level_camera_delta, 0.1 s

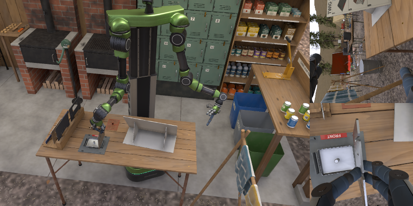R -356 1397 1332, 16 98 16, 98 -14 -14, 0, tips 0 -7 144, 12 7 146, -12 7 147. L 507 1405 1512, -60 24 -77, 15 97 20, 126, tips 0 75 145, 12 -74 147, -12 -74 147. Base. Camera 1565, 3 64 77, 100 -4 0

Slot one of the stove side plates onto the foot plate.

R500501500500500499500t500521488i500481490m500480489 L500500500 B500500500
